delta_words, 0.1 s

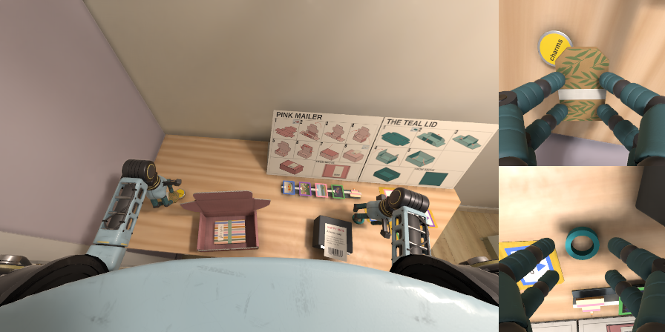R 454 720 187, 2 100 7, -98 0 21, 49, tips 18 -33 132, 19 32 131, -19 32 131, -19 -32 131. L -335 695 260, -4 100 1, 15 1 -99, 31, tips 19 24 130, 19 -23 130, -19 -22 131, -19 24 131. Base. Head 0 60. Camera 775, 0 87 50, 100 0 0

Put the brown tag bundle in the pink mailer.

R right 0 tipaway 0 close 1t500500500i500500500m500500500r500500500 L right 8 up 22 near 75 tipnear 1 cw 25 close 15t500490497i500515495m500521492r500479493 B500500500
